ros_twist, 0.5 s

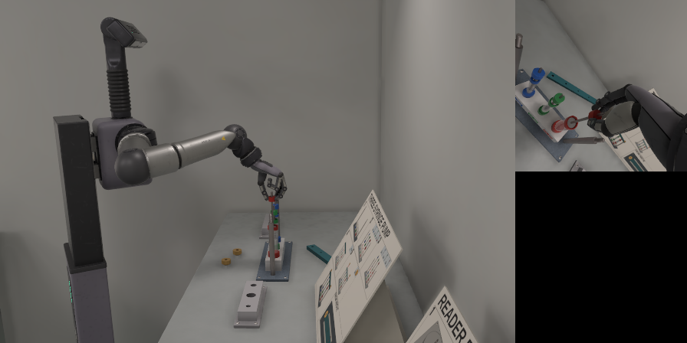R 380 -407 219, 0 0 -100, 92 -40 0, 13, tips 12 26 104, 20 50 105, 5 52 105, -8 36 47. Base. Camera -221 -1709 604, 39 90 -21, 91 -40 -4

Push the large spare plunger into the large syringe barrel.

twist: {linear: {x: 0.000, y: 0.000, z: -0.096}, angular: {x: 0.00, y: 0.00, z: 0.00}}
gripper: {position: 0.000}
thumb: {thumb_x: 0.001, thumb_y: 0.002, thumb_z: -0.001}
index: {index_x: 0.000, index_y: -0.002, index_z: -0.001}
middle: {middle_x: 0.000, middle_y: -0.002, middle_z: -0.001}
ring: {ring_x: 0.000, ring_y: 0.000, ring_z: 0.000}
cmd_vel: {linear: {x: 0.000, y: 0.000}, angular: {z: 0.000}}
